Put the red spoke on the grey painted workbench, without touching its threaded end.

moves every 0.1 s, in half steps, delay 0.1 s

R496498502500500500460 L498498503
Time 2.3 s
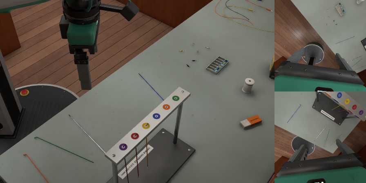C546 R478620383500600500499500400110e391568349 L513614484500600500500500400110e486579571

R507498488500492500460
R522498467500480500460
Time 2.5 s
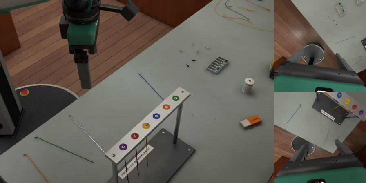C546 R478620383500600500500500400093e391568349 L513614484500600500500500400110e486579571

R541498445500464500460
R552500429500448500462
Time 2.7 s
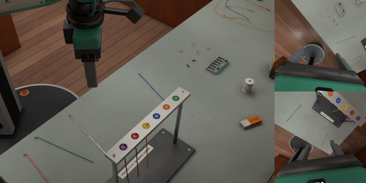C546 R481620378500600500509500400059e392568349 L513614484500600500500500400110e486579571

R558502419498438499500
R559504417498434499500
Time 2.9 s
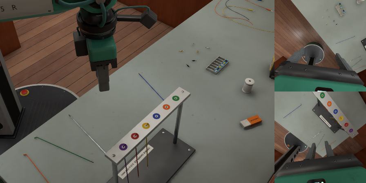C546 R486620372500600501523501403032e395567350 L513614484500600500500500400110e486579571

R558508419498436499500
R557514420498438499500
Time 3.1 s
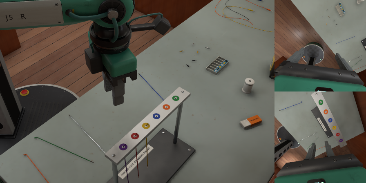C546 R494621362500600500551500414032e399565351 L513614484500600500500500400110e486579571

R548522431498448499500
R535528449498466499500 L497498500
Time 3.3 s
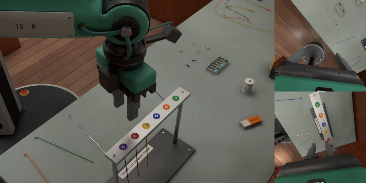C546 R500623353499600500568501427032e405564352 L513614484500600500500500400110e486579572

R519522472498482499500
R506510489
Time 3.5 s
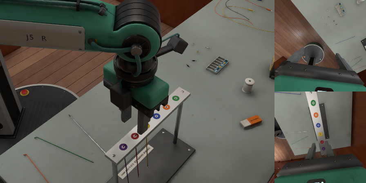C546 R504626349499600500575501434032e409564353 L513614484500600500500500400110e486579571

hold
hold
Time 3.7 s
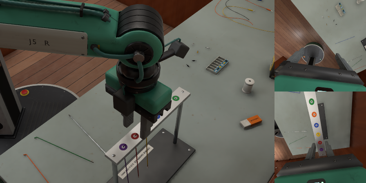C546 R504627348500600500576500435032e411564353 L513614484500600500500500400110e486579571

hold
hold
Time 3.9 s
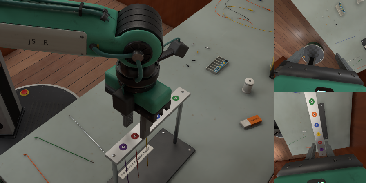C546 R504627348500600500576500435032e410564353 L513614484500600500500500400110e486579571

R498496503
R495494504
R494494505 L498498503
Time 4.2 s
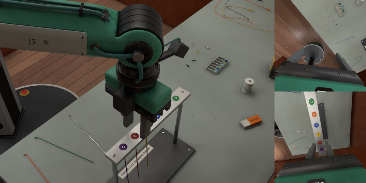C546 R504627348500600500576500435032e410564353 L513614484500600500500500400110e486579571

hold
hold
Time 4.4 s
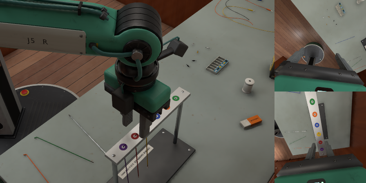C546 R504627348500600500576500435032e410564353 L513614484500600500500500400110e486579571

hold
R499498502500500500481
R499502502
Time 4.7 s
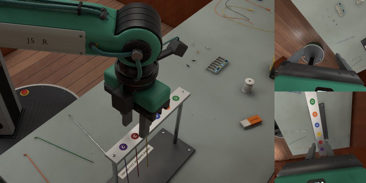C546 R504627348500600500576500435032e410564353 L513614484500600500500500400110e486579571

R500506503
R499508504
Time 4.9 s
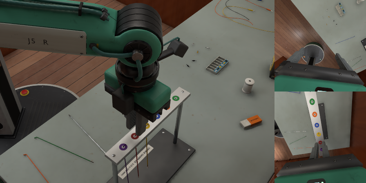C546 R504627348500600500576500435013e410564353 L513614484500600500500500400110e486579571

R499506504
R500506503
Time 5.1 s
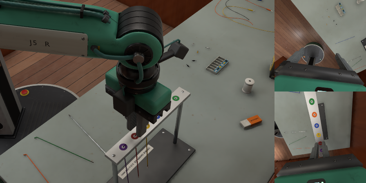C546 R504628348500600500576500435013e411564353 L513614484500600500500500400110e486579571

R500508503501500498500
R499508502
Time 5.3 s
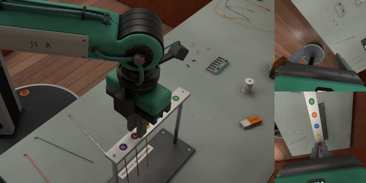C546 R504629348500600500576500435013e411565353 L513614484500600500500500400110e486579571

R498508503
R498506503
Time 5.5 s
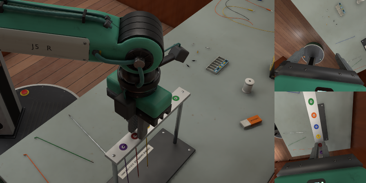C546 R505631348500600500576500435013e411565353 L513614484500600500500500400110e486579571

R498504503
R496504502
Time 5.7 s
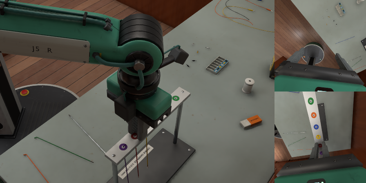C546 R505632349500600500576500435013e411565353 L513614484500600500500500400110e486579571

R496504502
R496498502
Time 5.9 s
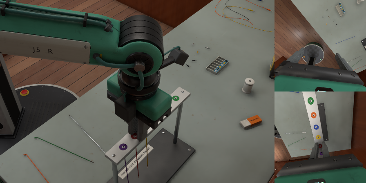C546 R505632349500600500576500435013e411566353 L513614484500600500500500400110e486579571

hold
hold
hold
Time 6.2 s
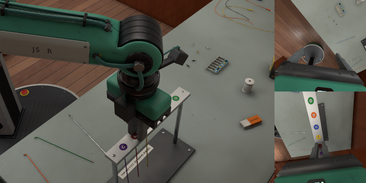C546 R505632349500600500576500435013e411566353 L513614484500600500500500400110e486579571

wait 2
R499498502500500500487
hold
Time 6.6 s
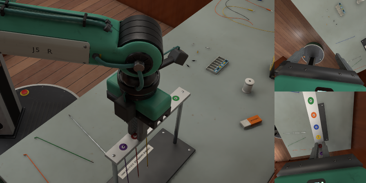C546 R505632349500600500576500435013e411566353 L513614484500600500500500400110e486579571

hold
hold
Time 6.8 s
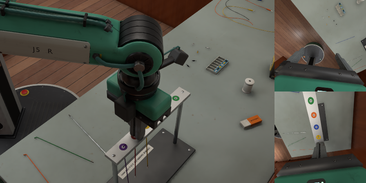C546 R505632349500600500576500435002e411566353 L513614484500600500500500400110e486579571

R497498500
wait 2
R499486502
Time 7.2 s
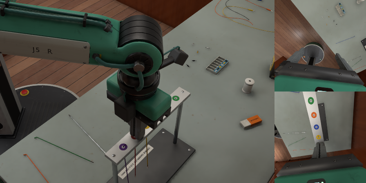C546 R505632349500600501576500435002e411566353 L513614484500600500500500400110e486579571

R499474502
R499456502
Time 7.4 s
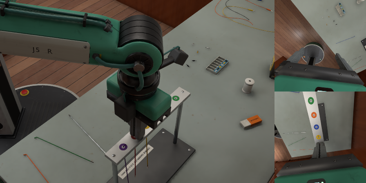C546 R505632349500600501576500435002e411565353 L513614484500600500500500400110e486579571

R499440502
R498422503
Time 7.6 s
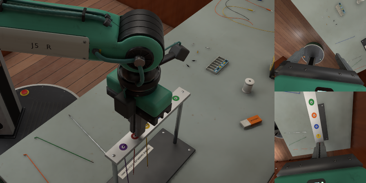C546 R505629348500600501576501435003e411564353 L513614484500600500500500400110e486579571

R498410503
R498398503
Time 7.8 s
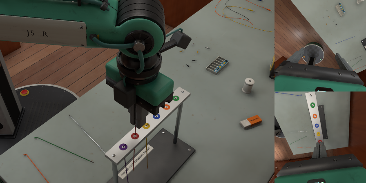C546 R505621348501600501576500435002e410562354 L513614484500600500500500400110e486579571

R496392502
R496388502
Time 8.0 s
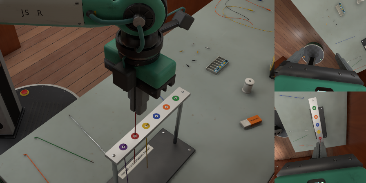C546 R505613349501600500576500435002e411558356 L513614484500600500500500400110e486579571

R496392502
R499400502
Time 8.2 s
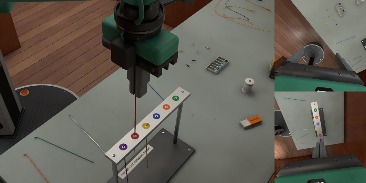C546 R505599349500600501576500435002e411554358 L513614484500600500500500400110e486579571

R498416503
R498450503
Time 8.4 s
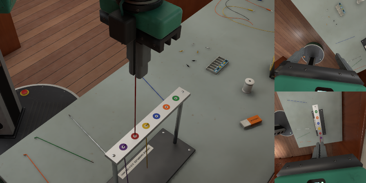C546 R505588349501600501576500435002e412550361 L513614484500600500500500400110e486579571

hold
R497498500
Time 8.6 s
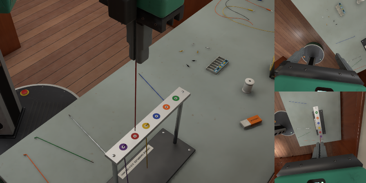C546 R505582349500600500576500435002e413547362 L513614484500600500500500400110e486579571

hold
R494498508
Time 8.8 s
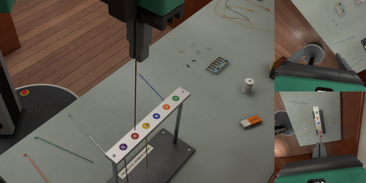C546 R505582349500600500576500435002e414547362 L513614484500600500500500400110e486579571

R488506536504508495500
R480516567509516492500
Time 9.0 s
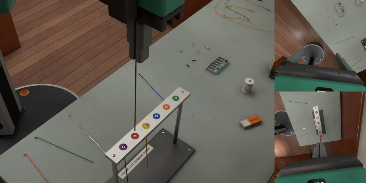C546 R505583349500600500576500435002e413547362 L513614484500600500500500400110e486579571

R478534586512522487500
R484550595514526485500
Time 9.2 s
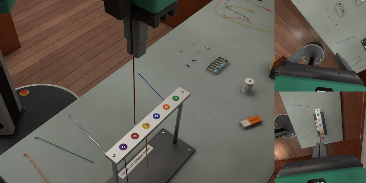C546 R503584355503600503572500431002e409549360 L514614484500600500500500400110e486579571

R492562594516530482500
R496566589516530482500
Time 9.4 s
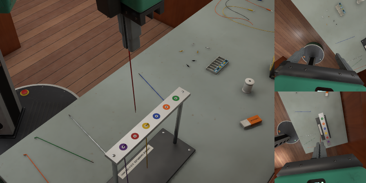C546 R501589364509599506566499425002e404553357 L513614484500600500500500400110e486579571

R498568580517530480500
R500570574514532478500
